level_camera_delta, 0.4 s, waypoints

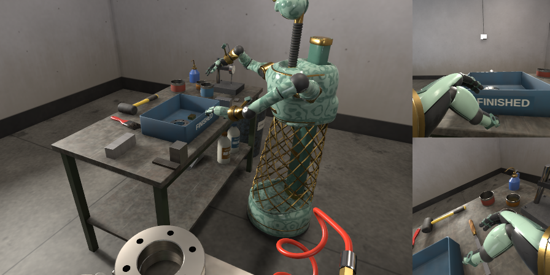R 18 424 1568, -68 55 -49, -35 34 87, 64, tips 13 1 105, 18 77 106, 3 78 105. L 47 507 1150, -18 64 75, 96 29 -2, 64, tips 13 -1 105, 18 -77 106, 3 -78 105. Camera 1352, 0 48 88, 100 0 0

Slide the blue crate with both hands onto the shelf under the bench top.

R446518471520476498487t500507500i500494500m500494500 L472500503470503499487t500493500i500506500m500506500
